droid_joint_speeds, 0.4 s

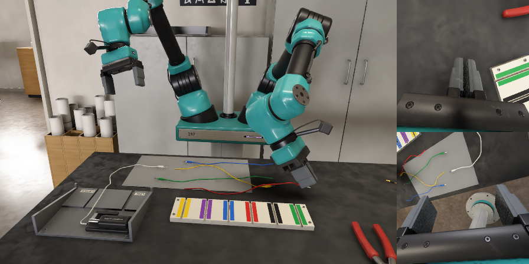R joints -4 17 106 -12 37 -159, 606 -292 232, 36 22 -91, -16 -94 -29, 94. L joints -7 55 69 114 -63 105, 761 213 44, 26 55 -79, 90 -43 0, 5. Camera 1425 29 395, -93 -12 -34, -13 99 0

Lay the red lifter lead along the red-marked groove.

[0.00, 0.00, 0.00, 0.00, 0.00, 0.00, 0.00, -0.13, -0.10, 0.31, -0.32, 0.36, -0.11, 1.00]
